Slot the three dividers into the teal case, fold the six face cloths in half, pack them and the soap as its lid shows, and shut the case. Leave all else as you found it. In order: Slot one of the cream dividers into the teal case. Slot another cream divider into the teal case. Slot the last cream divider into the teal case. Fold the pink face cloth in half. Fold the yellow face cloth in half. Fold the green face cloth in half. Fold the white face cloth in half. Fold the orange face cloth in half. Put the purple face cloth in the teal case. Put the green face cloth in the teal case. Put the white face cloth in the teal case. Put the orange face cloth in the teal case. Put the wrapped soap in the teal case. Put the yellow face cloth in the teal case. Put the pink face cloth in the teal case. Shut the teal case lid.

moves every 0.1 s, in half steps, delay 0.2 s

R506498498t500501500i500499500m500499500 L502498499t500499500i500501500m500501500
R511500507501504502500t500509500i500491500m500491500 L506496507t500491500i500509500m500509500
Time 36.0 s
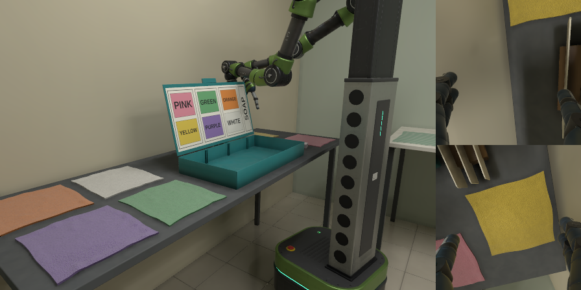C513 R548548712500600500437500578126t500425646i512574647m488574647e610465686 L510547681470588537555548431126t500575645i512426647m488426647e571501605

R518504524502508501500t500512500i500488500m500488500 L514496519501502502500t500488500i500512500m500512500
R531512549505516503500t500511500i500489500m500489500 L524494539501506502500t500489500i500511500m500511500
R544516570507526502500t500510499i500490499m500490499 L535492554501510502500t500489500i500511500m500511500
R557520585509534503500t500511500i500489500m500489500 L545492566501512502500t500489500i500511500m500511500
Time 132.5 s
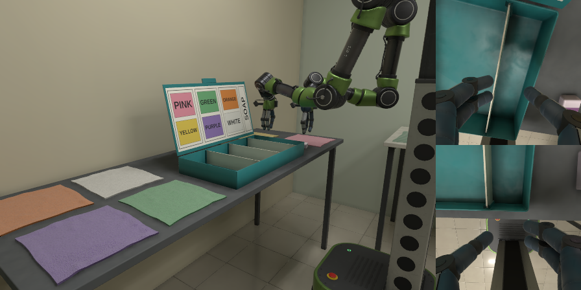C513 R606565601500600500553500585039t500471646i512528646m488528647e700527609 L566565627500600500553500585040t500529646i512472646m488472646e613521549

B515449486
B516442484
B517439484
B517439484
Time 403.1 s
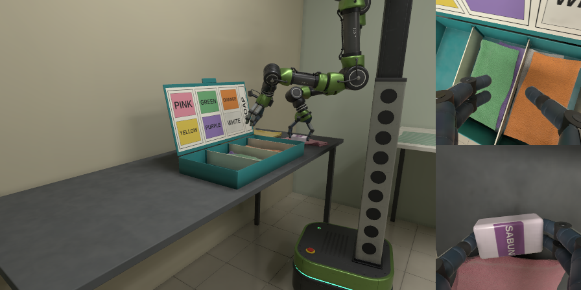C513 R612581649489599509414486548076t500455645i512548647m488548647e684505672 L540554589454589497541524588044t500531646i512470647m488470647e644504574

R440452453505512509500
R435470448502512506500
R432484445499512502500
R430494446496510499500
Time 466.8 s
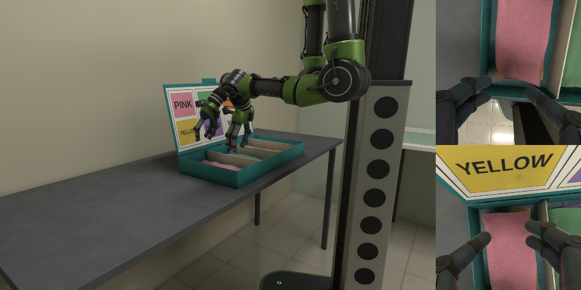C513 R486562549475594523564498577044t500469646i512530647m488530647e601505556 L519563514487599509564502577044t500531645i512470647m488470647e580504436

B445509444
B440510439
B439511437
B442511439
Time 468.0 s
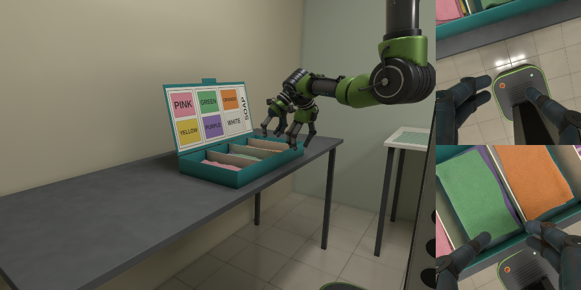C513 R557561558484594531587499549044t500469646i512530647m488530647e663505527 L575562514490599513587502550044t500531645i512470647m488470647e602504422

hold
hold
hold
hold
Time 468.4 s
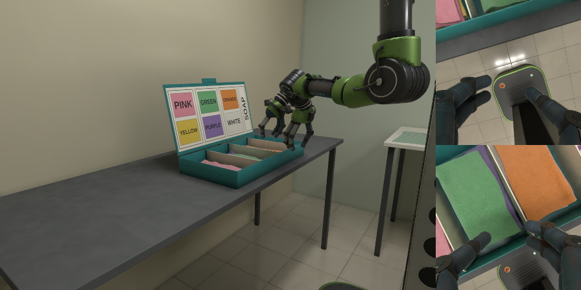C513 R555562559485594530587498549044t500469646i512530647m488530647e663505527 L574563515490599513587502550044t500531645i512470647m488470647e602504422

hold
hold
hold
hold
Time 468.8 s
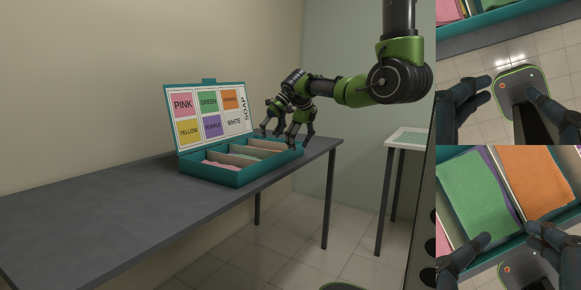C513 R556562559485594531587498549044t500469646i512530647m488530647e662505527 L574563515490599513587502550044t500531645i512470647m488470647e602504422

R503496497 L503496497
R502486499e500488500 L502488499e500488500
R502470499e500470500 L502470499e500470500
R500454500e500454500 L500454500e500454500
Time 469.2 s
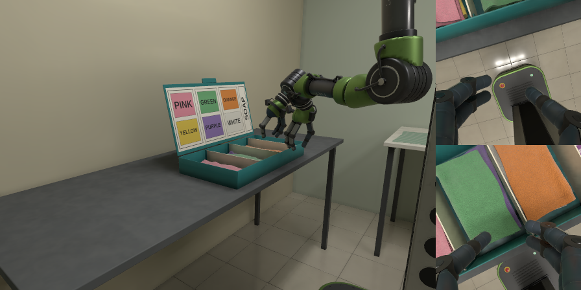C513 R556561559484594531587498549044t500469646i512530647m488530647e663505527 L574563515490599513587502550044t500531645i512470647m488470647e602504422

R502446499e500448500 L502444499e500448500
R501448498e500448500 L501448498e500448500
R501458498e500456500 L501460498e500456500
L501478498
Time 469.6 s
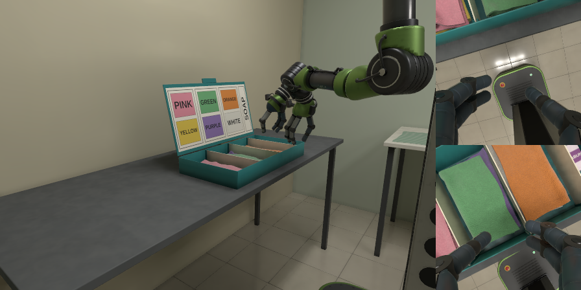C513 R555554559484594531587498549044t500469646i512530647m488530647e662497527 L574555515490599513587502550044t500531645i512470647m488470647e602495422

R502492499 L502492499
hold
hold
hold
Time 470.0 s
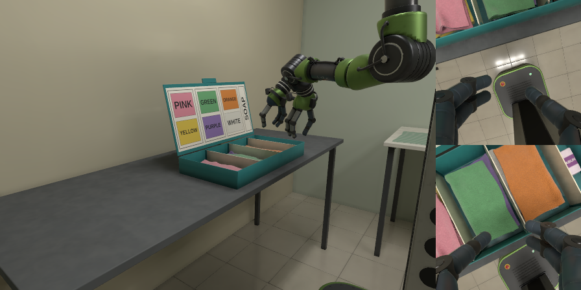C513 R555550559485594531587498549044t500469646i512530647m488530647e662494527 L574551515490599513587502550044t500531645i512470647m488470647e602492422

hold
R500492500504494499500 L498498494
R498484501510488497500 L493498490
R493476504517480495500 L486498481
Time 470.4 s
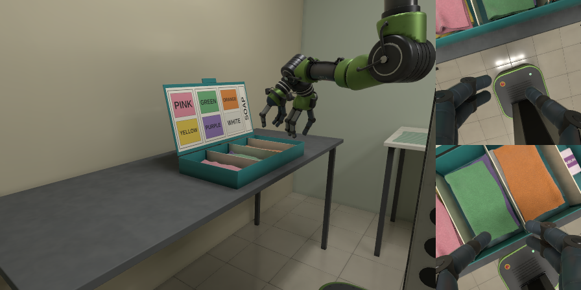C513 R555550559485594531587498550044t500469646i512530647m488530647e662494527 L574551515490599513587502550044t500531645i512470647m488470647e602492422

R489470505521476494500 L481500477
R486466508524472491500 L479500473
R484462509526470490500 L479500473
R483462511526468490500 L479500473
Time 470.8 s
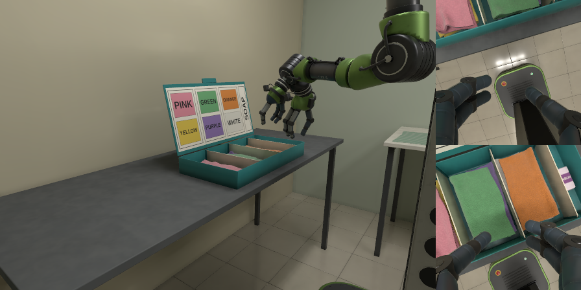C513 R554545561483590539579489560044t500469646i512530647m488530647e661494528 L571551512491599513587502550044t500531645i512470647m488470647e604492421

R483462511525468493500 L477500473
R481462514525468493500 L477498471
R481462514525470493500 L477498473
R480462516524470491500 L477498473
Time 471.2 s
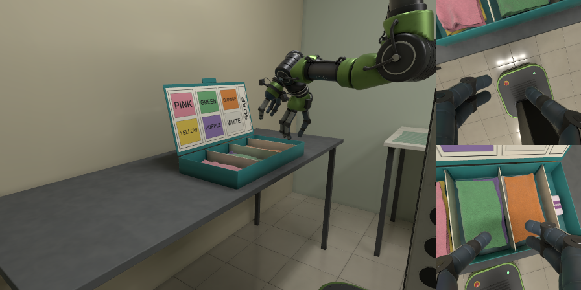C513 R550539563479585549566475571044t500469646i512530647m488530647e657494528 L566551507491599513587501550044t500531645i512470647m488470647e607492421

R478462517524468491500 L477500473
R474460518524468491500 L477500473
R475460520522468489500 L477500473
R473460521522468489500 L477498473
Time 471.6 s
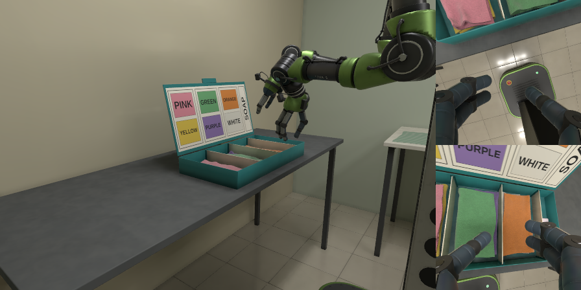C513 R546532566473578557549460577044t500469646i512530647m488530647e653494529 L562551502491599513587501550044t500531645i512470647m488470647e609491421

R471458523522468489500 L477498471
R469458524521466487500 L479498473
R468456526519466486500 L479500473
R467456529519466486500 L479500473
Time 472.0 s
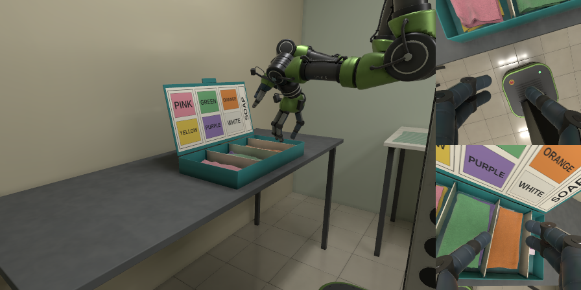C513 R540525570467572561531447579044t500469646i512530647m488530647e647493531 L558551498491599513587501550044t500531645i512470647m488470647e611491422

R465454529517468487500 L477500473
R463452532517468487500 L477500473
R462450532516466485500 L478500475
R460452533519466486500 L480500475
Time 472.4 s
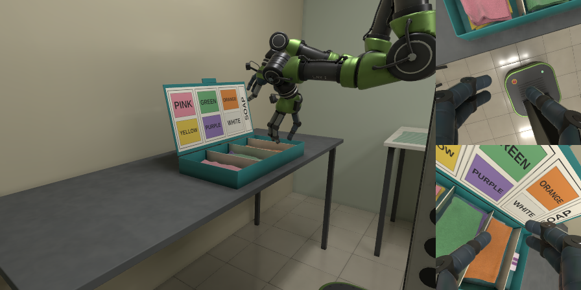C513 R534517576460569561510437577044t500469646i512530647m488530647e638492534 L554551493491599513587501550044t500531645i512470647m488470647e612491424

R458452535519466486500 L481498477
R456452536519466486500 L481498477
R453454539517466487500 L483498478
R450456542517466487500 L483500478
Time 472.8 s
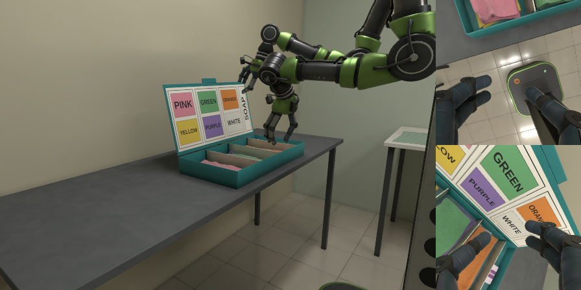C513 R526509582453566559489429570044t500469646i512530647m488530647e628489537 L550551489491599513587501550044t500531645i512470647m488470647e612491426

R445458546517466489500 L483500478
R440462551515466487500 L484500480
R435468555511468488500 L484498482
R438476552507474488500 L487498485
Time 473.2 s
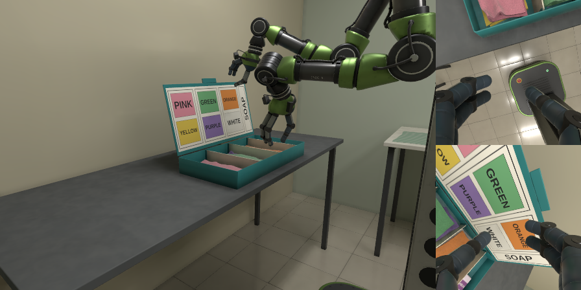C513 R518503588447564556472425559044t500469646i512530647m488530647e620485541 L547551486491599513587502550044t500531645i512470647m488470647e613492427

R441482549502478487500 L490500486
R447488545500482485500 L495500489
R447488545497484482500 L495500491
R449490544494486481500 L495498491
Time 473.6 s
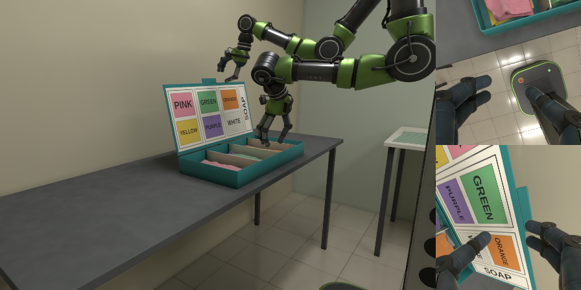C513 R505499598444567549456426550044t500469646i512530647m488530647e605475549 L544551483491599513587502550044t500531645i512470647m488470647e612492429

R446490543492488479500 L496498493
R446492543490490480500 L496498493
R448492543488492481500
R456494536489494483500 L499500496
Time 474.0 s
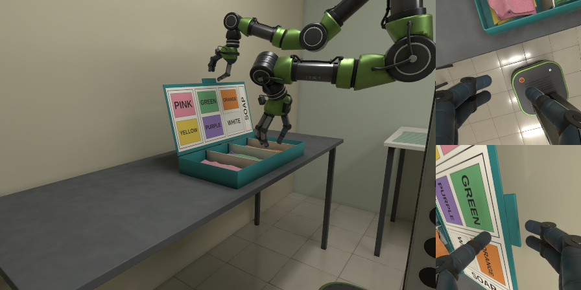C513 R495498606449575542443434549044t500469646i512530647m488530647e592461557 L543551482491599513587502550044t500531645i512470647m488470647e612492430

R470494526492496486500
R487496514
hold
hold
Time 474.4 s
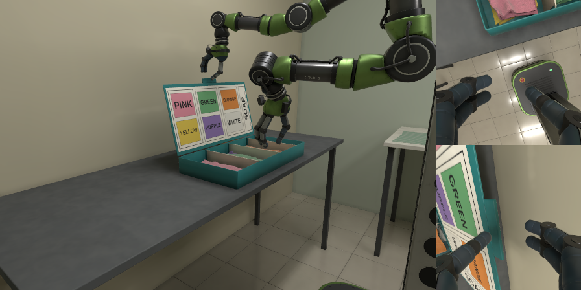C513 R488498611455582536436442551044t500469646i512530647m488530647e581443564 L543552482491599513587502550044t500531645i512470647m488470647e612492430

R504496499
hold
R504500499t500501500i500499500m500499500
R504506499t500506499i500496499m500496499
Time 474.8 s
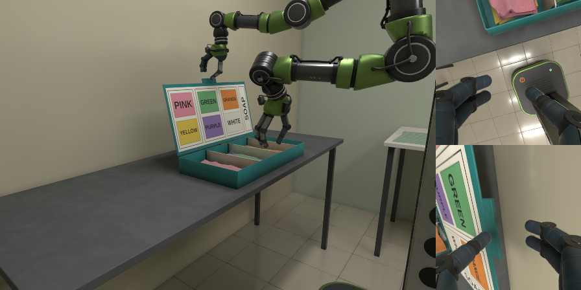C513 R489498611455582536436443551044t500469646i512530647m488530647e581442564 L543551481490599513587502550044t500531645i512470647m488470647e612492430

R507514496t500504500i500496500m500496500
R509524495t500507498i500495499m500495499
R510532493t500514496i500489498m500489498
R510536493t500502500i500498500m500498500
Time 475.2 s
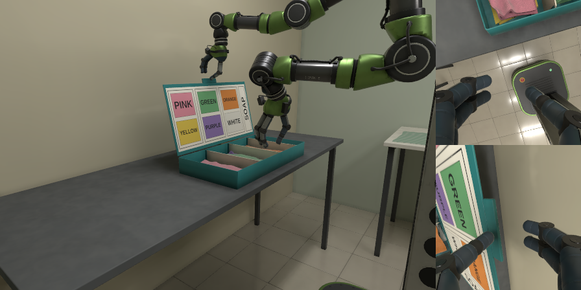C513 R489500611455582536436443551036t500473645i512526646m488526646e581443564 L543552481490599513587502550044t500531645i512470647m488470647e612492430

R512538492t500508499i500493499m500493499
R510536493t500496502i500501501m500501501
R510532493t500504499i500496499m500496499
R509522495t500497502i500500501m500500501
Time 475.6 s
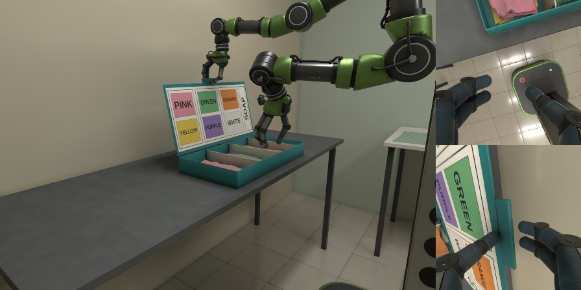C513 R490507610455582536436443551021t500481644i512520646m488520646e583446563 L543552481490599513587502550044t500531645i512470647m488470647e612492430

R507516496t500505499i500496499m500496499
Rt500511496i500492498m500492498
Rt500498501i500501501m500501501
hold
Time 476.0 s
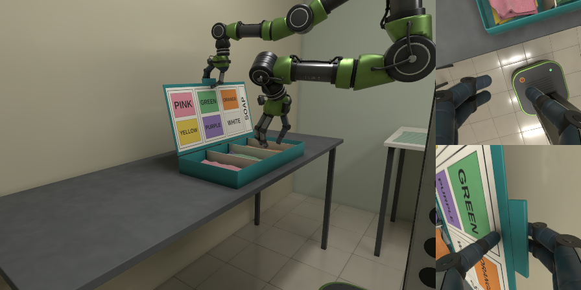C513 R491510609455582536436443551015t500485643i512516645m488517645e583447562 L543552481490599513587502550044t500531645i512470647m488470647e612492430

Rt500491503i500505502m500505502
Rt500496501
Rt500499500i500501500m500501500
hold
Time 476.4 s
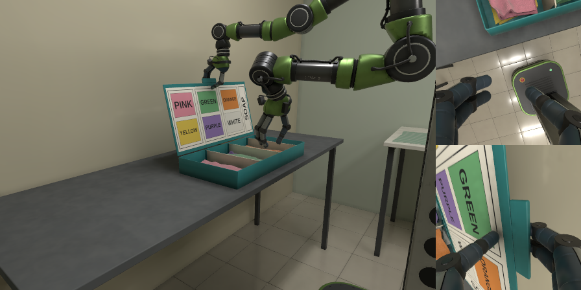C513 R491510609455582536436443551025t500478646i512520647m488520647e583447562 L543552481490599513587502550044t500531645i512470647m488470647e612492430

R506496498
hold
hold
hold
R509496495501498502500
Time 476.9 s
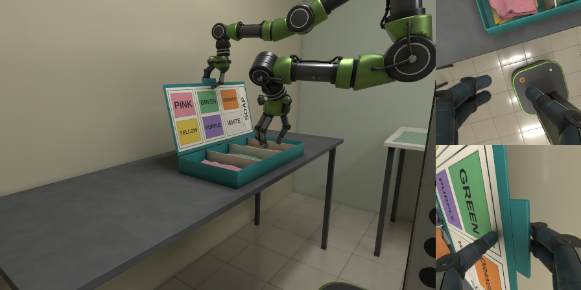C513 R491510609455582536436443551025t500478645i512520647m488520647e584448562 L543551481490599513587502550044t500531645i512470647m488470647e612492430

R514496492504498505500
R524494482507500508500
R532492476510500512500
R541490469510500514500
R547492463513500515500
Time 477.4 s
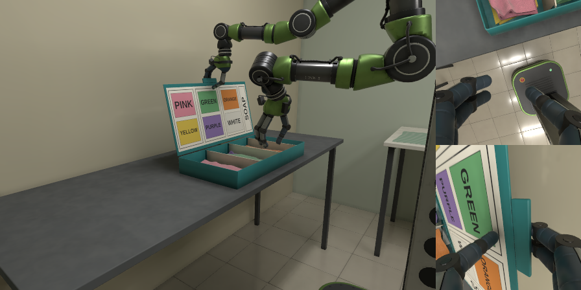C513 R493510608453580538438440549025t500478645i512520647m488520647e589457559 L543552481491599513587502550044t500531645i512470647m488470647e612492430

R553494459514500519500
R558496456514500519500
R563498452516500520500
R564500450516500520500
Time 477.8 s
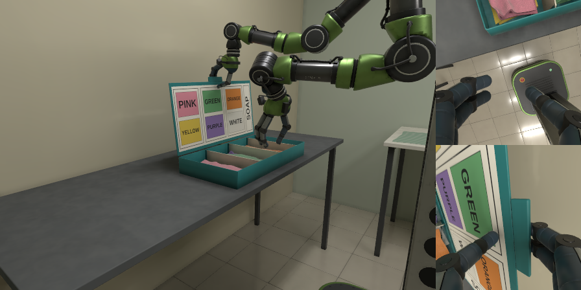C513 R501508602445572543444430545025t500478645i512520647m488520647e602473551 L543551481491599513587502550044t500531645i512470647m488470647e612492430

R566504447516500518500
R566506449514500519500
R566510449513500517500
R566514449513500517500
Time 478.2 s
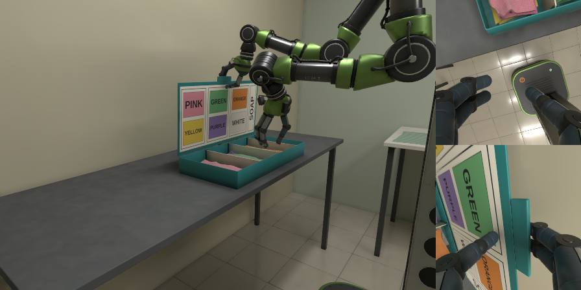C513 R512508593438561549452421538025t500478645i512520647m488520647e618484542 L543551481490599513587502550044t500531645i512470647m488470647e612492430

R565518452513500515500
R562522450510500514500
R563526452510502512500
R561528453508500512500
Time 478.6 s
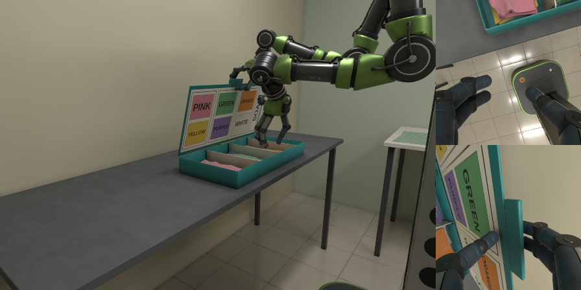C513 R522511585432551553460414531025t500478645i512520647m488520647e635491535 L543552481490599513587502550044t500531645i512470647m488470647e612492430

R561532453507500510500
R559534453507500508500t500501500
R560538455506500507500
R558542456506500507500
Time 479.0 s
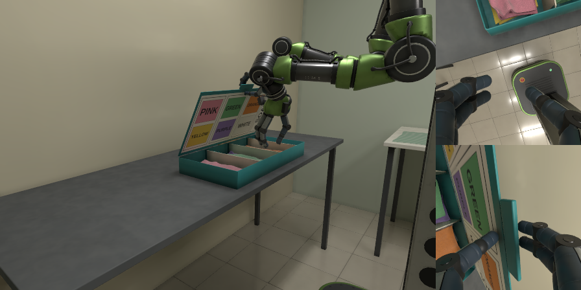C513 R533516576429544556466410527025t500478645i512520647m488520647e650494530 L543552481490599513587502550044t500531645i512470647m488470647e612492430

R556544456504500507500
R555546459504500505500
R553550459
R551552462t500502500
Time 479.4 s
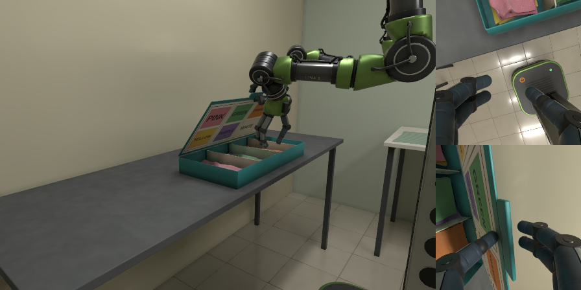C513 R542523569428539557470408524025t500478646i512520647m488520647e663494527 L543552481490599513587502550044t500531645i512470647m488470647e611492430

R549556462
R546558464
R544560466t500502499
R542562467499500498500
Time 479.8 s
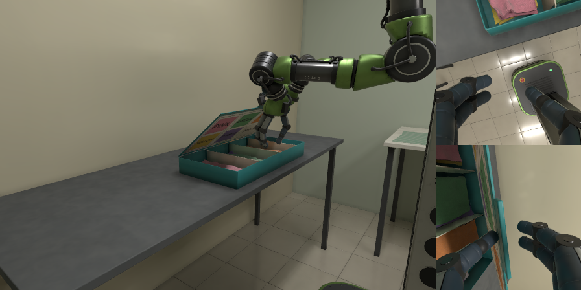C513 R551532562428538558470408524025t500479646i512520647m488520647e673493527 L543552481490599513587502550044t500531645i512470647m488470647e611492430

R539564470497500497500
R534564473496498495500
R529562477494498495500
R525560480494500495500
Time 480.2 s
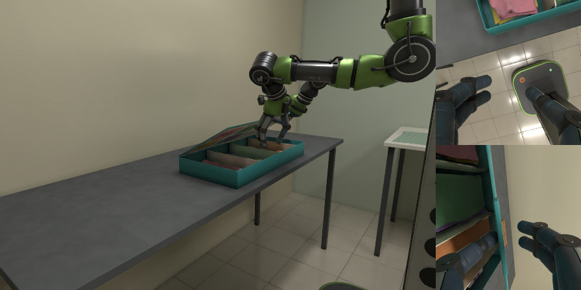C513 R558544557428539557469408524024t500479645i512520647m488520647e678492528 L543551481490599513587502550044t500531645i512470647m488470647e611492430

R520558484494500493500
R517556487496500493500
R514550490496500493500
R512546492496500493500
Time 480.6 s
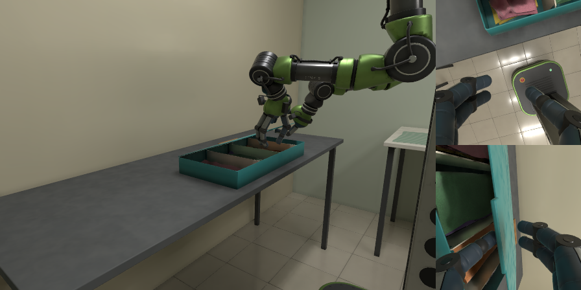C513 R562554554429543556466410527024t500479645i512520647m488520647e678492529 L543551481490599513587502550044t500531645i512470647m488470647e611492430

R510538493494500495500
R508530493494500495500
R507518496
hold
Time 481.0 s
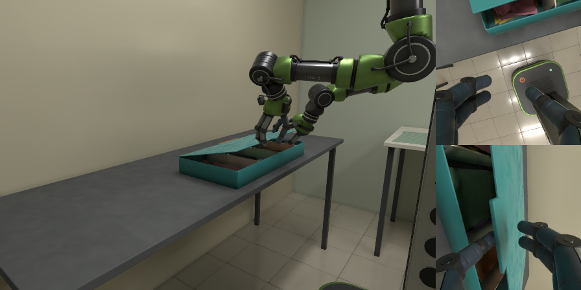C513 R563562552431547555463412529024t500479645i512520647m488520647e676492529 L543552481490599513587502550044t500531645i512470647m488470647e611492430

Rt500501500
hold
hold
hold
hold
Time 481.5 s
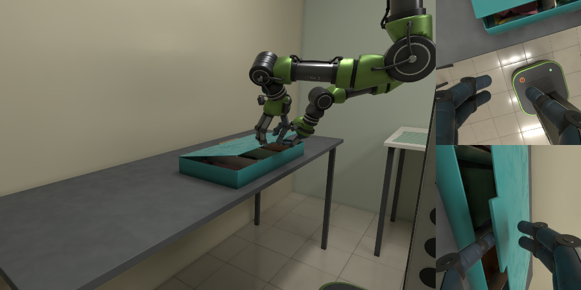C513 R564564552432549554462413530025t500478646i512520647m488520647e676492529 L543551481490599513587502550044t500531645i512470647m488470647e611492430

R499500498
hold
hold
R500498500t500502499
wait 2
R501506498
R503514497499500498500
R505524496497500497500
R505528496496500495500
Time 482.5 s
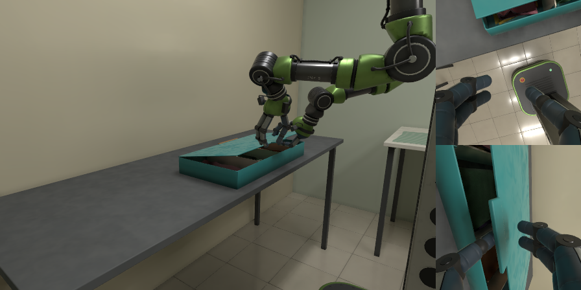C513 R564565552432549554462413530024t500479645i512520647m488520647e676492529 L543551481490599513587502550044t500531645i512470647m488470647e611492430

R505532496494500493500
R505534496494500493500
R505532496494500493500
R503530497496500495500
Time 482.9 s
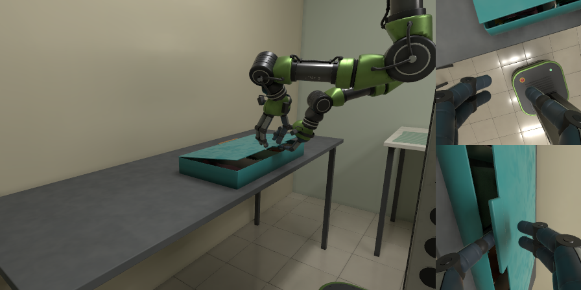C513 R564570551433552553459415533024t500479645i512520647m488520647e673492529 L543551481490599513587502550044t500531645i512470647m488470647e611492430

R504526499496500495500
R502524499496500495500
R502520499496500495500t500501500
R500518500
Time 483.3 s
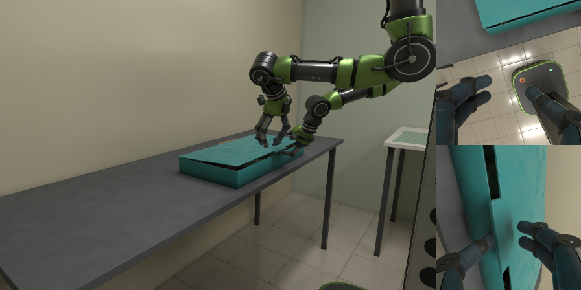C513 R565576551435556552457417535024t500479645i512520647m488520647e671493528 L543551481490599513587502550044t500531645i512470647m488470647e611492430

R500516500497500497500
R500516500
R502514499
R502512499
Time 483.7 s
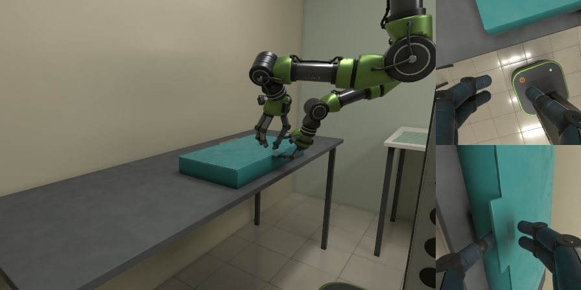C513 R564579551436558551455418536024t500479645i512520647m488520647e668493528 L543551481490599513587502550044t500531645i512470647m488470647e611492430

R502510499t500499500
R502508499
hold
hold
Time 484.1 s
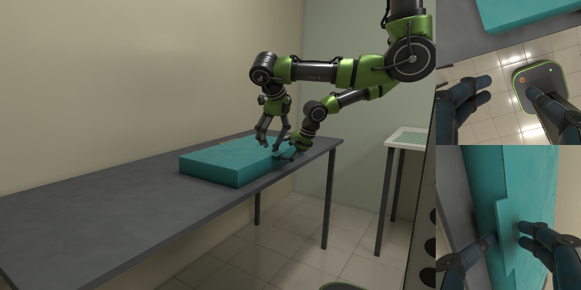C513 R564582551436558551454419536024t500479645i512520647m488520647e667493528 L543552481490599513587502550044t500531645i512470647m488470647e611492430

hold
R500502500
hold
R500504500
R502504499
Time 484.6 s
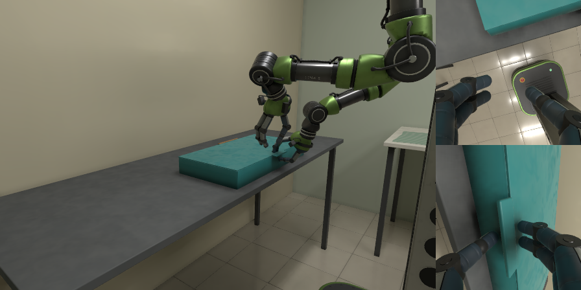C513 R564582551437558551454419536024t500479645i512520647m488520647e667493528 L543551481490599513587502550044t500531645i512470647m488470647e611492430

hold
hold
Ri500499500m500499500
hold
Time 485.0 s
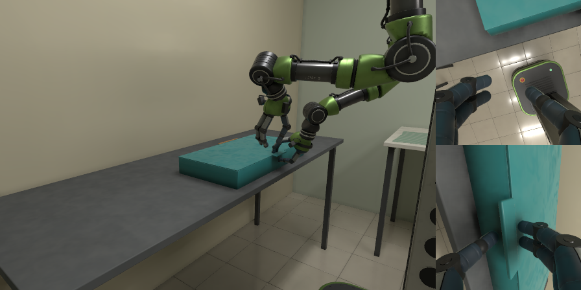C513 R564583551436558551454419536025t500479645i512521647m488521647e667493528 L543551481490599513587502550044t500531645i512470647m488470647e611492430

R502502499499500498500i500498500m500498500
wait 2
R504496499t500497500i500501499m500501499 Lt500504500i500497500m500497500
R505492496t500496500i500502499m500502499 Li500496500m500496500
R510488493t500494500i500505499m500505499 Lt500506500i500494500m500494500
R516486489t500496500m500504500 Lt500503500i500496500m500496500
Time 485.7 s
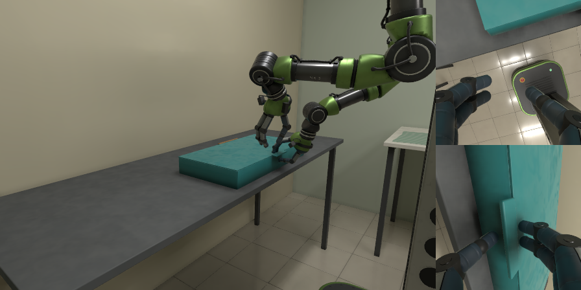C513 R565583551437559551454419537027t500477645i512522647m488522647e667493528 L543552481490599513587502550047t500533645i512469647m488469647e611492430

R521488486t500494500i500507500m500507500 Lt500507500i500493500m500493500
R525492484 Lt500504500i500496500m500496500
R523494485t500493500i500507500m500507500 Lt500507500i500493500m500493500
R525494484t500496500i500504500m500504500 Lt500503500i500496500m500496500
